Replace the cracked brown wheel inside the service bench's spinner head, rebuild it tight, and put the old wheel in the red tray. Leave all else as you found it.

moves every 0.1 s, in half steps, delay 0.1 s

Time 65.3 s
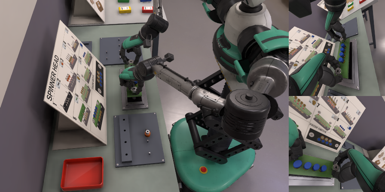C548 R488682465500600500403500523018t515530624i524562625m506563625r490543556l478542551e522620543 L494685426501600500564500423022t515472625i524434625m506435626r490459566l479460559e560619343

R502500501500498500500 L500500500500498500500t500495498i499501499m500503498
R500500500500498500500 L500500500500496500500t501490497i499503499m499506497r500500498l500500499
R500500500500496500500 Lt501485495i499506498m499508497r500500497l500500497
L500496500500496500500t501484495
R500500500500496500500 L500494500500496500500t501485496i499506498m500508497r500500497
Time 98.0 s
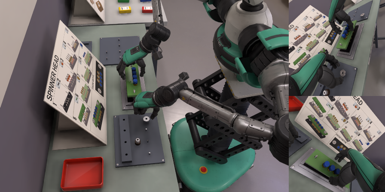C548 R490683446500600503401501488061t515508625i524584625m506584626r490543556l478541551e519618532 L506690399500600500584500445034t515478625i524429625m507429625r490460566l479460559e588626331

R504482586498466499500t500502500i499499500r500499503l501498503
R507498607499458498500r500497504l501499504
R508500610499456498500r500498504e587520631
R507500607498456499500r500498503l500501503e599522618
R505500605498456499500r500500502l500500502e606524601
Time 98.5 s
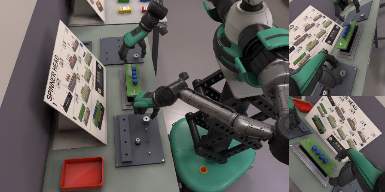C548 R491677468500600502409501460063t515507625i523585625m506586626r490540563l479539557e533620560 L506690400500600500584500445034t515478625i524429625m507429625r490460566l479460559e588626331

R508506603498456499500r500500502
R507516597498460499500
R505540574500470500500
R500558546500480500500
R499558520
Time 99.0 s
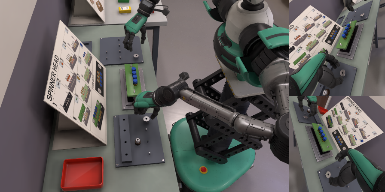C548 R493681492500600500428500430063t515508625i523585625m506586626r490540565l478539559e558627579 L506690400500600500584500445034t515478625i524429625m507429625r490460566l479460559e588625331

R500544506
R500522500
hold
hold
hold
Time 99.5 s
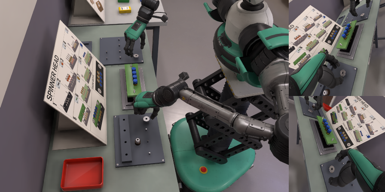C548 R493690495500600500431500427063t515508625i523585625m506586626r490540565l478539559e559629580 L506690400500600500584500445034t515478625i524429625m507429625r490460566l479460559e588625331

hold
R500510500t500505500i500494500m500494500e499514502 L502510501e502516499
R499520502t500510500i500489500m500488500 L502520501
R499528502t500511500i500488500m500487499 L502530501
R498524499t500510500i500495500m500494499 L499526502
R502526501t500503500i500496500m500496500 L502528501
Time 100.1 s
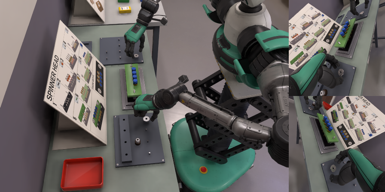C548 R493695495500600500431500427041t515518625i523574625m506574625r490540565l478539559e559632580 L506695400500600500584500445034t515478625i524429625m507429625r490460566l479460559e588628331

R502520501t500503500m500498500 L502520501
R500510500t500503499i500497500m500497500r500501500 L500510500
Rt501515497i500492499m500492498r500501498l501501498
R500500500t500501500i501500500m501500500r500500501l501500500
Ri500502500m500502500r500500501
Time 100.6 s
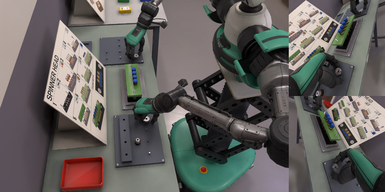C548 R493698495500600500431500427024t516528623i523567625m506567624r490540564l479539558e558632580 L506698400500600500584500445034t515478625i524429625m507429625r490460566l479460559e586628331

Rm500504501l500500501
Rt500502500i500496500m500496500 Lt500495500i500504500m500504500
Rt500505500i500496500 L500500500t500494500i500505500m500505500
Rt500506500i500495500m500495500 Lt500494500i500505500m500505500
Rt500505500i500495500m500495500 Lt500495500i500505500m500506500
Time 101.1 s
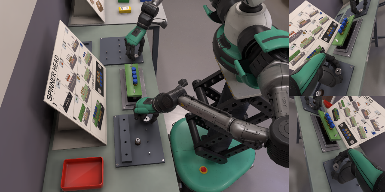C548 R493698495500600500431500427025t515527624i524567625m507567625r490540566l479539560e558632580 L506698400500600500584500445026t515473625i524433625m507433625r490460566l479460559e587628331

Rt500504500m500495500 Lt499495500i500505500m500506500
Rt500499500i500495500m499500500 Lt499500500i500505500m500501500
Rt500504499i500499499m500499499 Lt500497499i500501500m500502499
Rt501510497i499497499m500496498r500500498l500500498 Lt501491498i499503499m499504498r500499499
Rt501513496i499496498m500495498r500500497 Lt501487496i499504498m499506497r500500497l500500497
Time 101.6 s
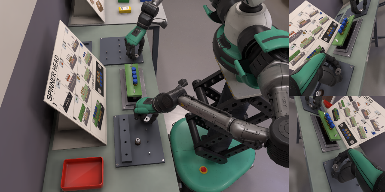C548 R493698495500600500431500427020t515529625i524563625m506564625r490540566l479539559e558632580 L506698400500600500584500445020t515472625i524437626m507436626r490460566l479460559e586628331

Rt501510498i499496499l501500497 Lt501488497
R500494500i499495499r500500497 L500494500i499505498m500506498r500500497
R500480500r500500497l501501498 L500480500r500500497l501499498
R500460500500498500500t501510497m500495498r500500497l500500498 L500460500r500500497l501499498
R501438496500496500500i499494498r500500497l500500498 L501438502502496501500r500500497l501499498
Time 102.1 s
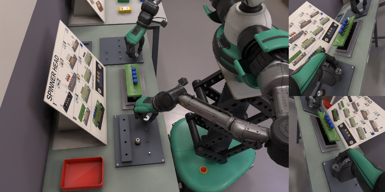C548 R493696495500600500431500427019t515530624i524564626m506564625r490540561l479540556e558632580 L506696400500600500584500445018t515470624i524437625m506436625r490460562l479460555e587628331

R499426487500488500500l500500498 L497426510500486500500r500500497l500500498
R495426465500472500500m500494498r500501497l500501498 L489426526500462500500
R490440444501452498500t501512496l500501498 L480438542500438500500t501488497i499506499m500506498r500499498l500500498
R487466424501434498500l500501498e421476454 L474464551502420501500t501486496m500507497
R484488411500426500500t501514496i499493498r499501499 L472486559502412501500t501485495i499508498m500508497r499499498l500499498
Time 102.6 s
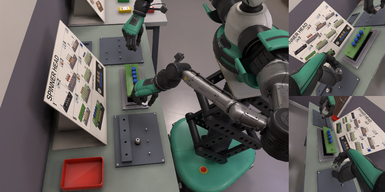C548 R492679486500600500453500412018t515530624i524563625m507563625r491541557l479541552e553629577 L504679406500600500597500475018t515470624i524437625m506436625r491460558l479459552e583623332

R484496407500424500500m499494498l500501499 L471498563501406502500r499499499e362442583
R486500411498426499500t501513497r499501499 L470500566501402502500t501485496e357450611
R492510438498446499500r500502499 L470500566501402502500r500498499e368464628
R496522468500472500500 L475504564500408500500e390488626
R499516489499490502500 L484510545500434500500e429498595
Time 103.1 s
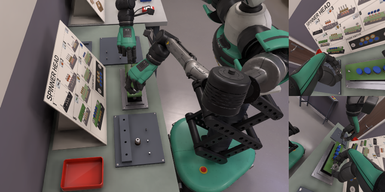C548 R488680466501600501509501400018t515531624i524564625m506563625r490543556l478542551e531627559 L495679421499600501582500557018t515469624i524437625m506437625r490458556l478458551e549611355

L493520525500466500500e463506552
L498516506500486500500e487506519
L500508500e495508505
hold
hold
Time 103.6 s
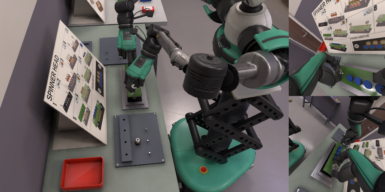C548 R488681465500600500512500401018t515531624i524564625m506563625r490543556l478542551e530628557 L494682426500600500565500576018t515469625i524437625m506437625r490457556l478458551e539612368

hold
hold
hold
R500502500 L502502501
R499504502 L502504501
R499504504 L501504502
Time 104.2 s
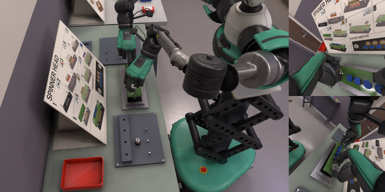C548 R488681465500600500512500401018t515531624i524564625m506563625r490543556l478542551e530628557 L494682426500600500566500575018t515469625i524437625m506437625r490457556l478458551e539612368

R499504504 L499502502
R500504500 L499502502
R501504498 L498504499
R501504498 L501504498
R502504499 L503504497
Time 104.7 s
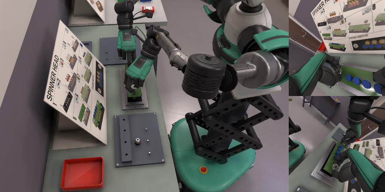C548 R488683466500600500512500401018t515531624i524564625m506563625r490543556l478542551e530629557 L494683426500600500566501575018t515469625i524437625m506437625r490457556l478458551e539612368

L502504499
R502502501 L501504502
R501504502 L501504502
R499504502 L500504500
R500506500 L500504500
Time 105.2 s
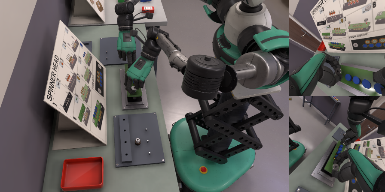C548 R488684466500600500512500401018t515531624i524564625m506563625r490543556l478542551e530629557 L494684426500600500566500575018t515469624i524437625m506436625r490457556l478458551e539613368

R500506500 L500506500500502500500
R500504500500510500500 L500504500500512500500
R502502501500526500500 L502500501500528500500
R502502501500554500500 L502500501500558500500e528492458
R500502500500576500500e526470528 L500500500498584499500
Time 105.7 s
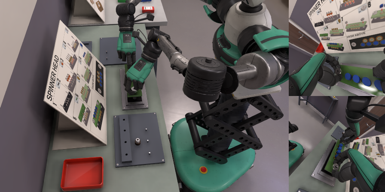C548 R488685465500600500507500400018t515531624i524564625m506563625r490543556l478542551e531629558 L494685426500600500570500571018t515469625i524437625m506436625r490457556l478458551e540614366

R502500501500586500500 L502500501498596499500
R502500501500586500500 L501500498500594500500
R502502499500586500500e501514504 L501502498500596500500
R502500499500590500500 L501502498498600499500e558512447
R500500500500590500500e476518475 L502502499498600499500e547500463
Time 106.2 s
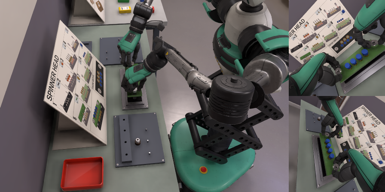C548 R488685465501600500436501423018t514531624i524563625m506564625r490543556l478542551e535625562 L494685426500600500600500494018t515469625i524437625m506437625r490457556l478458551e553614349

R500500500499582502500 L501502498501590498500
R500500500501572502500 L501502498501580498500
R500500500502572501500 L499500498502564501500
R500500500502584499500e456494432 L498500499502534501500
R500500500500580500500 Lt502485495i498509497m500507498
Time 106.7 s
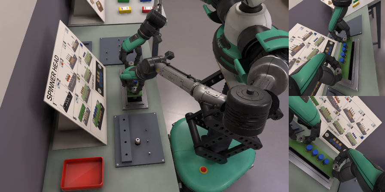C548 R488685465500600499401500485018t515531624i524563625m506563625r490543556l478542551e527628554 L494685426500600500567500426017t515469625i524437625m506437625r490457556l478458551e560616343

R500500500502548501500 Lt501489497i498507498m500505499
L500500500500500500500
hold
Li499507498
R500500500500500500500
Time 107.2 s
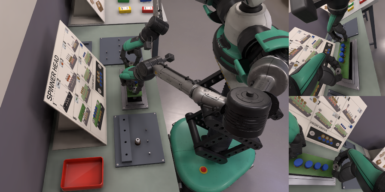C548 R488685465500600500403500523018t515531624i524563625m506563625r490543556l478542551e522627544 L494685426499600500564501423018t516470625i523437626m506436626r490457556l478458551e560617343

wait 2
Rt503512496i499494498m501496498
Rt502503500i499504502m500492494
Rt501487502i499519503m499482480r500499502l500500501
Rt499469501i493535500m499478463r500498504
Rt499464499i495535497m498484457r500499506l501498505
Rt500472498i494522496m499487465r500497506l501498507 Lt500487497i499504499m500502500
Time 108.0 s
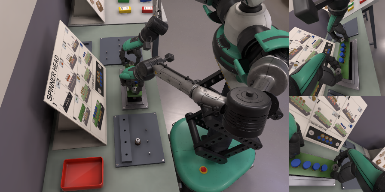C548 R488686466500600500403500523036t516519626i522583628m507556614r490542558l478542552e522627545 L494685426500600500564500423018t516472625i523439625m506438625r490457556l478458551e560617343

Rt500485497i496509497m501501486l500499504 L502500499
Rt500493498m501499494r500499503l500500502 Lm500504498
Rm501499496l500500502
Lt500490497
Rm500500499r500501502 Lt499499500i499496501m500507496
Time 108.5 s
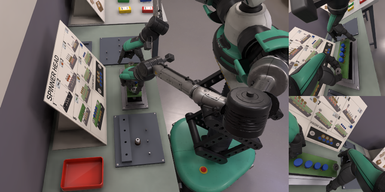C548 R488685465500600500403500523070t515489623i515603625m506544576r490539564l478540558e522627544 L494685426500600500564501423018t516470625i523437626m506436626r490457556l478458551e560617343

Rl501499501 Lt499513502i498480503m499517480r500501502l500500501
Rr500500501 Lt499529501i496470501m499521463r500501504l501502502
Lt499533499i494465497m498516457r500501506l500501504
Lt501526497i496478496m500505472r500501504l501502507
Lt501516497i496488496m501501488r500503504
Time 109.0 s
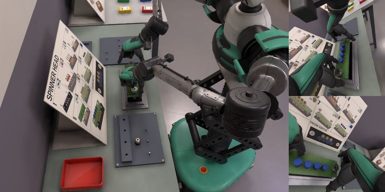C548 R488685465500600500403500523071t515488623i515603625m506544574r490540566l479539560e522627544 L494685426500600500564500423049t515495626i520406627m505456590r490458560l479460553e560617343

Lt500509498m501501494r500502504l500501504
Lt500505499m501500495
Ll500500501
R500498500500492500500t500509502i500496501 L500498500500496500500t500491501i499503500r500499501
R500494500500470500500t500514502i500490501 L500496500500484500500t500489501i499509500e501486502
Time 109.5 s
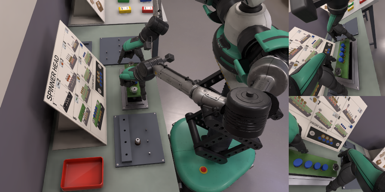C548 R488685465500600500403500523071t515488623i515603625m506544574r490540566l479539560e522627544 L494685426500600500564500423070t515512623i516399625m506456575r490461565l478461559e560617343

R500490500500442500500t500515501i500489500 L499494502500474500500t500488501i500509500
R499486502500414500500t500511500i500492499e544494570 L499496502500468500500t500488500i500506499
R501482502500398500500t500509499i500492499e552496576 L501500502500468500500t500488500i500508499
R499478502498398499500t500511500i500489500e549498565 L499498502500468500500t500488500i500510500
R500478500498408499500t500512500i500488500e536500543 L500498500500468500500t500488500i500511500
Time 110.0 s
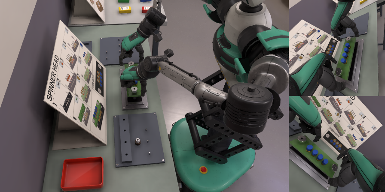C548 R488683465500600501406501466045t515506625i515588625m506544574r490540566l479539560e530626557 L494685426500600500579500439045t515494624i515411626m506456574r490460566l479461560e560614344

R498480499498420499500t500511500i500488500e522500525 L500500500502468501500t500489500i500512500
R498484499498426499500t500509500i500488500 L500498500502470501500t500491500i500512500
R500494500498428499500t500508500i500495500 L500500500500470500500t500492500i500505500
R500498500498426499500t500502500i500495500 L502500501500468500500t500498500i500505500
R499500502498422499500t500503500 L502500501500468500500t500497500
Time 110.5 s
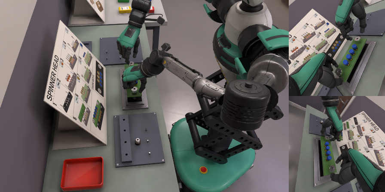C548 R488678465500600501454501411020t515522625i515571625m506544574r490540566l479539560e535627563 L494685426500600500593500464021t515478625i515429626m506456574r490460566l479461560e558613346

R498500501498414499500t500503499i500495499m500500499r500500499l500500499 L500500500500468500500t500498499i500505499
R500500500500404500500t500501500i500499500m501500500 L500500500500470500500t500499500i500501500e482488520
R501500498500396500500t500501500m500500501 L500500500500470500500t500499500
R501500498500388500500m500500501e449510420 L500498500500470500500
R500500500500384500500r500500501 L502498501500468500500
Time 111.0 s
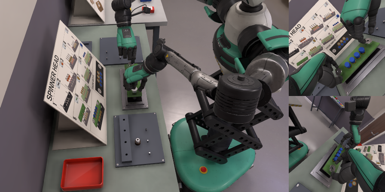C548 R488679465500600500523500403016t515525624i515568625m507543574r490540566l479539559e527633553 L494685426500600500599500489016t515475624i515432625m506456574r490460566l479461560e554611350

R500500500502382501500e453496396 L502500501500468500500
R500506500502382501500 L500500500500470500500
R500514500502382501500e470492397 L500500500500470500500
R501522498504382501500e480468404 L502500501500468500500
R501522498503382503500e488434412 L502500501500468500500
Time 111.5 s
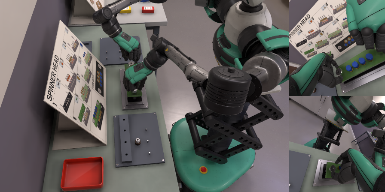C548 R488680465500600498598499482016t515525624i516568626m506543575r490540566l479539559e516633529 L494685426500600500598500520016t515475624i515431626m506456574r490460566l479461560e549610355

R500516500503382503500e499430427 L500498500500470500500
R499510504503382503500e501456449 L502500501500470500500
R499504502502398501500e503476472 L499498502500474500500
R499504502502442501500 L499500502500484500500
R499500502
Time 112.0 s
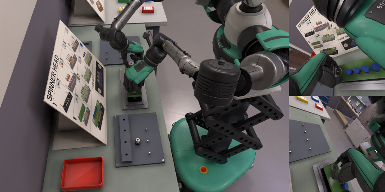C548 R488684465501600499567500575016t515525624i516568626m506543575r490540566l479539559e515621513 L494685426500600500589500546016t515475624i515431626m506456574r490460566l479461560e544610361

R499498502501498502500
hold
hold
R500500500
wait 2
R500500500500506500500t500505500i500495500 L502498501500506500500t500496500i500505500
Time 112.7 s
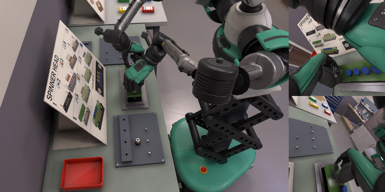C548 R488684465500600500560500580016t515525624i516568626m506543575r490540566l479539559e515621513 L494685426500600500588500548016t515475624i515431626m506456574r490460566l479461560e544610362

R500500500500512500500 L502498501500512500500t500495500i500506500
R500498500500514500500t500505500i500495500 L500500500500514500500i500506500
R500498500500514500500t500503499i500496499 L500500500498516499500t500498500i500501499
R500500500500516500500t501511497i501488497m500500497r500501498l500500499 L502500501498518499500t500493498i501509497m500500499r500500499l500500499
R502500501500526500500t502519494i503481493r500500497l500500497 L502500501500524500500t501485495i503517494m500500497r500500497l501500497e515498483
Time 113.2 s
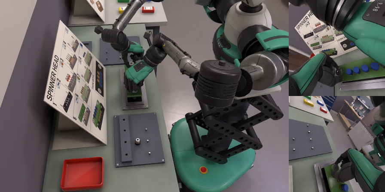C548 R488684465500600500566500575011t515528625i515565626m506543575r490540566l479539559e515621513 L494685426500600500591500541012t515472625i515435626m506456574r490460566l479461560e545610360

R502500501500560500500t503521493i503479492m500500497l501500497 L500500500500558500500t501479493i504523492
R500500500500596500500t503522493i503479492m500500497r500500497e500512531 L501500498498594499500m500500497r500500497l501499497e559512435
R500500500500614500500m500500497r500500497l501501498 L501498498498606499500m500500497r500500497l501500497
R500500500500618500500m500500497r500500497l500500498e508506572 L502500499500600500500m500500497r500500497l500500498
R499500502498620499500m500500497r500500497l500500498 L501500498500588500500m500500497r500500497l500500498
